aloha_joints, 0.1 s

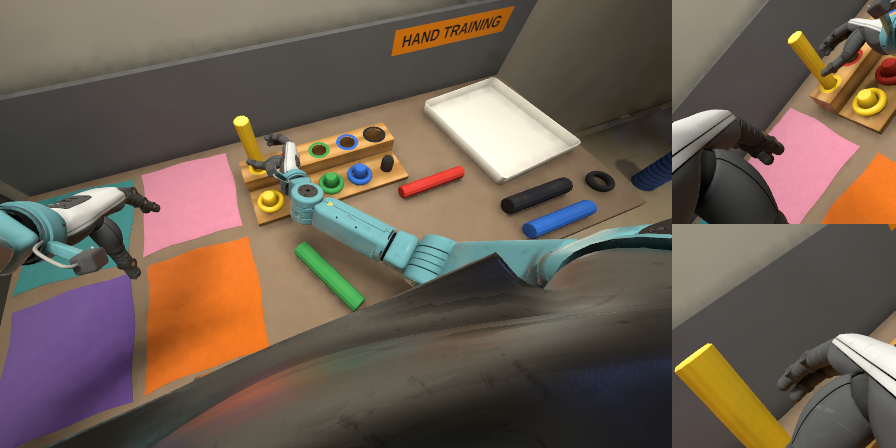R joints 25 3 -39 74 -57 -33 158, 620 -30 932, 72 65 -23, 67 -74 0, 66, tips 15 6 124, 21 87 125, 4 87 125. L joints 38 51 -36 139 42 -91 46, 399 197 1032, 0 0 -100, -97 26 0, 96, tips 15 12 123, 21 -106 124, 4 -106 125. Torso joints 370. Base. Head -22 61. Camera 109 -25 1409, 45 -18 -87, -38 -93 0
[0.665, 0.891, -0.631, 2.432, 0.741, -1.591, 0.796, 1.00, 0.015, 0.012, 0.123, 0.021, -0.106, 0.124, 0.004, -0.106, 0.125, 0.443, 0.051, -0.675, 1.293, -0.999, -0.574, 2.751, 0.69, 0.015, 0.006, 0.124, 0.021, 0.087, 0.125, 0.004, 0.087, 0.125, 0.370, 0.000, 0.000, 0.000, -0.388, 1.063]

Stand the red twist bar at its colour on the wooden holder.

[0.667, 0.890, -0.632, 2.431, 0.740, -1.593, 0.796, 1.00, 0.015, 0.012, 0.123, 0.021, -0.106, 0.124, 0.004, -0.106, 0.125, 0.367, 0.194, -0.692, 1.518, -0.816, -0.632, 2.580, 0.69, 0.015, 0.006, 0.124, 0.021, 0.088, 0.125, 0.004, 0.086, 0.125, 0.370, 0.000, 0.000, 0.000, -0.388, 1.063]
